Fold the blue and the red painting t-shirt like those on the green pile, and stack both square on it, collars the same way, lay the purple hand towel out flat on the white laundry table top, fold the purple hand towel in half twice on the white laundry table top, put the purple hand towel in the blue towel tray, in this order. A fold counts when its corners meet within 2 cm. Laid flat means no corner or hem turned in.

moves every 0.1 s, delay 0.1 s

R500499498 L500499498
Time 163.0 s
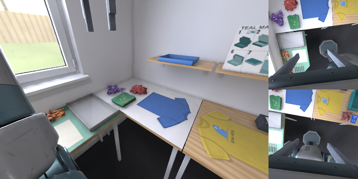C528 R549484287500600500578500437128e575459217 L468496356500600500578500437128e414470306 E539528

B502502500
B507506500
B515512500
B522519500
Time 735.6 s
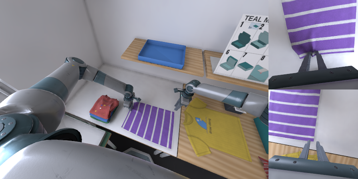C552 R586687345491599495533508594027e635584284 L492704351505600498467500405024e420587350 E518552

L499503499500500500496
hold
L499502499
hold
L499502499501500500494
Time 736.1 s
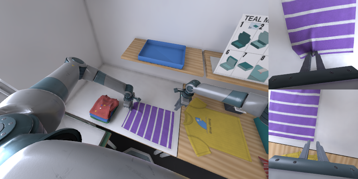C552 R586687345491599495533508594027e635584284 L492704351505600498467500405017e420587350 E518552

hold
hold
hold
L499502499500500501496
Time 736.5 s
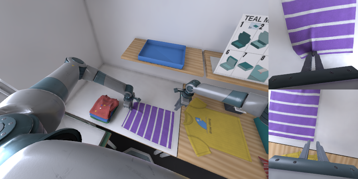C552 R586687345491599495533508594027e635584284 L492704351506600499467501405012e420587350 E518552

hold
L499503499
hold
L499502499
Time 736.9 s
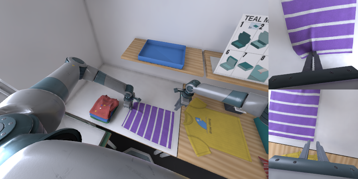C552 R586687345491599495533508594027e635584284 L492704351505600499467500405007e420587350 E518552

hold
hold
hold
hold
L499503499
hold
L499502499
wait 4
L499503499
hold
L499502499
hold
hold
hold
L499503499
hold
L499502499
hold
hold
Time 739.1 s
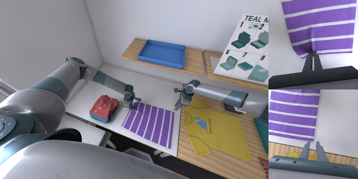C552 R586687345491599495533508594027e635583284 L492704351505600499467500405007e420587350 E518552

hold
L499503499
hold
L499502499
hold
hold
hold
L499503499
hold
L499502499
hold
hold
hold
L499503499
hold
L499502499
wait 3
L499503499
hold
L499502499
hold
hold
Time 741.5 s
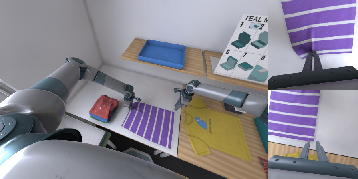C552 R586687345491599495533508594027e635583284 L492704351505600499467500405007e420587350 E518552

hold
L499503499
hold
L499502499
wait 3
L499496499501500499500
L499492498502500497500
L499488498504500496500
L500485497506500494495
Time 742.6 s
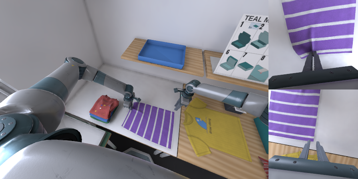C552 R586687345491599495533508594027e635583284 L492703351506600499467501405007e419586350 E518552

L500482497508501493500
L500480496510501492500
L501478496512501491500
L502478495513501491500
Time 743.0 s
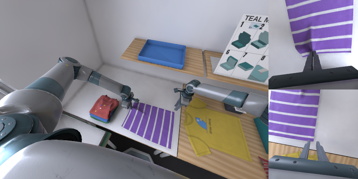C552 R586687345491599495533508594027e635583283 L492698350513599508467512406004e412585348 E518552

L502479495513501491500
L503482495513501491500
L504484496511501492500
L503488496510501494500
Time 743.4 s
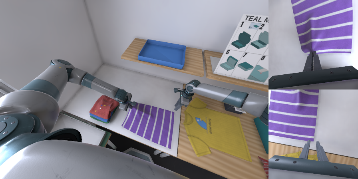C552 R587687345491599495533508594027e635583284 L493691349523595522468528409004e403587345 E518552

L503490497508500495500
L502493497506500496500
hold
hold
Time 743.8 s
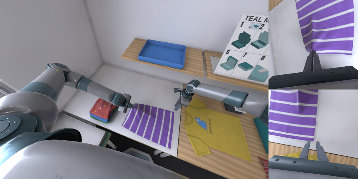C552 R587687345491599495533508594027e635583284 L494688348529591530470539413004e399589342 E518552

hold
hold
L499500497502500500500
L498502494503500500500
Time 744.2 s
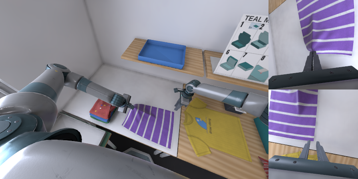C552 R587687345491599495533508594027e635583284 L494687348530590532470540413004e399590341 E518552

L496504491505499500500
L495505490507499499500e499512494
L494507489507499500500e500515493
L494510490507499501500e502515494
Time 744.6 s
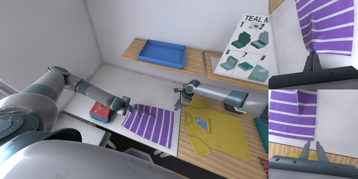C552 R586687345491599495533508594027e635583284 L493689345530588537471545416004e398593340 E518552

L494513491502498503500
L494514492498498505500
L495513494494498505500
L496512495494499505500
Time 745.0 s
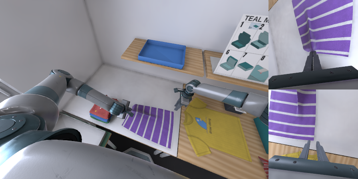C552 R587687345491599495533508594027e635583284 L491693343526589539471545416004e400597338 E518552

L498509496495499504500
L498507497496499503500
L499504498497500502500
hold
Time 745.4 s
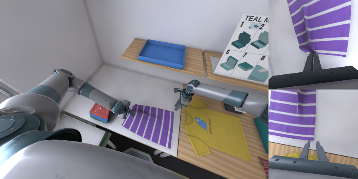C552 R586687345491599495533508594027e635584284 L490697342521592534470539413004e402597339 E518552

L500500499499500501500
hold
hold
hold
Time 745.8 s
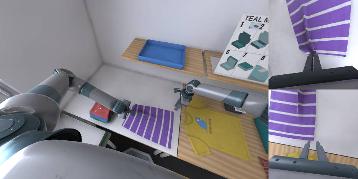C552 R587687345491599495533508594027e635584284 L490697342520592533470538412004e403597340 E518552

L500496500501500499500
L501493500502501498500
L502490501503501497500
L503487501504501496500
L503483502506502494500
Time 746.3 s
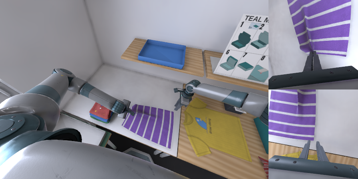C552 R587687345491599495533508594027e635584284 L490695342522591534470540413004e402596340 E518552

L504480502508502493500
L505477502509503492500
L506474502510502491500
L507473501511503491500e487500493
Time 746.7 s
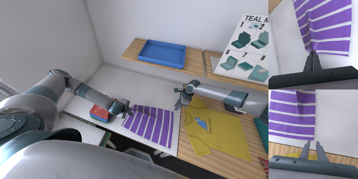C552 R587687345491599495533508594027e635583284 L492689343529587540471548417004e398596337 E518552

L507473500512502491500
L507474500512503492500
L506476499510502493500
L505480500509502494500
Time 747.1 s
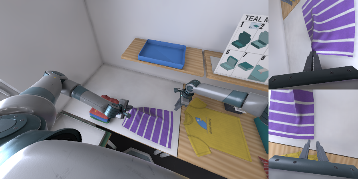C552 R587687345491599495533508594027e635583284 L494680343539578549474561425004e393596335 E518552

L504484499508501495500
L504488499506501496500
L504490499505501497500
hold
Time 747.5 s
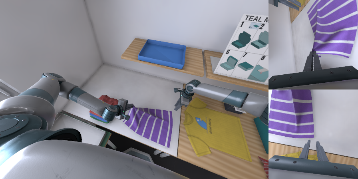C552 R587687345491599495533508594027e635583284 L496675344544571556477569431004e391598333 E518552

L501496499
L500498499
hold
L500499499501500500500
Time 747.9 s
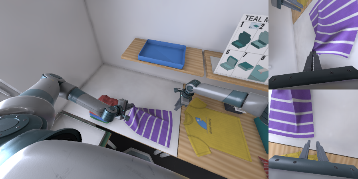C552 R587687345491599495533508594027e635583284 L496673344545569557477571433004e391598332 E518552

hold
hold
hold
hold
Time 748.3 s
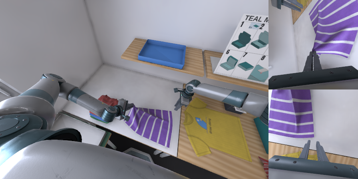C552 R587687345491599495533508594027e635583284 L496673344545568557477571433004e391598332 E518552

L499500498
L499502498501500499500
L498503497502500499500
L498505497503500499500
L498505496504500499500
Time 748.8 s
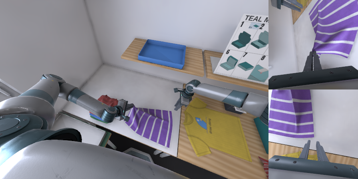C552 R587687345491599495533508594027e635583284 L496674343545568558477571434004e390599331 E518552

L498507496504500499500
L498508496505499499500e503509496
L497510496505499499500
L497512496506499499500
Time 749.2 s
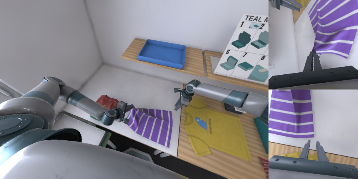C552 R587687345491599495533508594027e635583284 L495677342546565560478574437004e390602329 E518552

L497513496506499499500
L496514495505499499500
L496514495504499499500
L496515496504499500500
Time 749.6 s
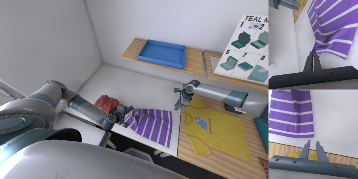C552 R587687345491599495533508594027e635584284 L494681341546561565480578441004e391607327 E518552

L497514497503498501500
L497513498503498501500
L498511498502498501500
L497510498
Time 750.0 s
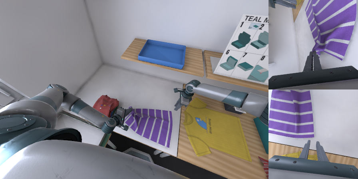C552 R587687345491599495533508594027e635584284 L493686341544559568480580444004e392611324 E518552

L498507499501499500500
L498506499501499500500
L499505499
hold
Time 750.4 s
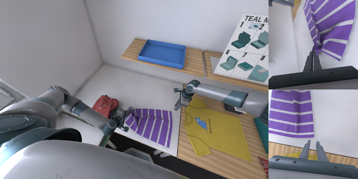C552 R587687345491599495533508594027e635584284 L492689340543558569481581444004e393613323 E518552

hold
hold
L500499499501500500500
hold
hold
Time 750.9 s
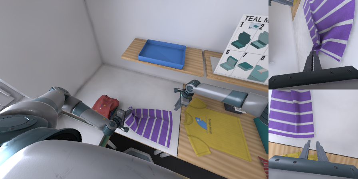C552 R587687345491599495533508594027e635584284 L492691340543558570481581445004e393614322 E518552

hold
L499499497498499501500
L497498494495499503500e502493508
L495498491490498505500
L494498488487498507500
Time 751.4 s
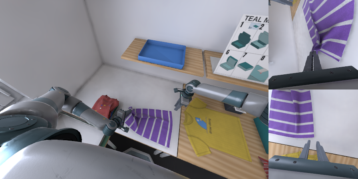C552 R587687345491599495533508594027e635584284 L492690340542560569480580443004e393614323 E518552

L493500485483498508500
L493502484480498510500
L493504486480498510500
L494505487481498509500
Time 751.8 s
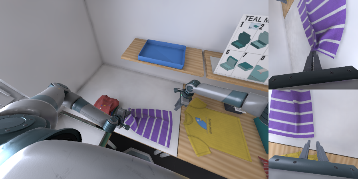C552 R587687345491599495533508594027e635584284 L490691336535574558476567430004e394609327 E518552

L496505490485498507500e510485517
L497504493489499505500e509488514
L498502495493500504500e507492510
L499501497496500502500
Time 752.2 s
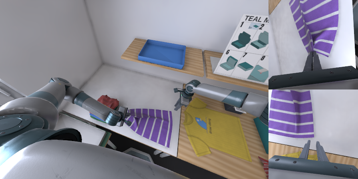C552 R587687345491599495533508594027e635584284 L488692332527586544472550418004e397605332 E518552

hold
hold
hold
L499500499499500501500
L499501497497500501500
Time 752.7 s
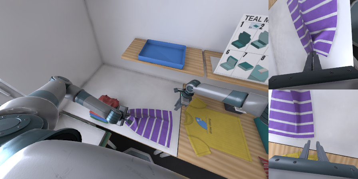C552 R587687345491599495533508594027e635583284 L488693332525588541471547417004e397604333 E518552

L499502495495500502500
L498504492493500502500
L498508490492500503500
L498510488492500504500
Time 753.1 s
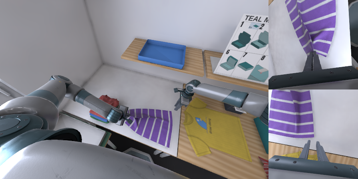C552 R587687345491599495533508594027e635583284 L488693331524590537471543415004e398603334 E518552

L498512489494499504500
L499511490496499503500
hold
L500503496499500501500
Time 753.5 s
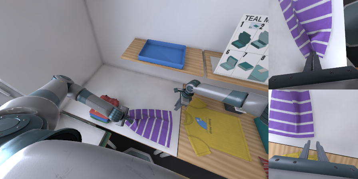C552 R587687345491599495533508594027e635583284 L487697328520593530470535411004e400604334 E518552

hold
hold
hold
L499498498500500500510
L499497496499500500511
